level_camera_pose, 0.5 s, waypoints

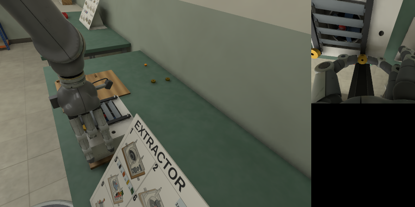R -196 414 373, 0 100 2, 59 1 -81, 23, tips 0 -26 158, 30 105 171, 0 20 159, -30 109 169. Base. Camera 511, 3 63 78, 100 -5 0
R451603343500600502559501419023t500500500i500500500m500500500r500500500 B500500500

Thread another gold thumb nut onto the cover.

R450603343501600500458501409008t500502499m500497499r500505496
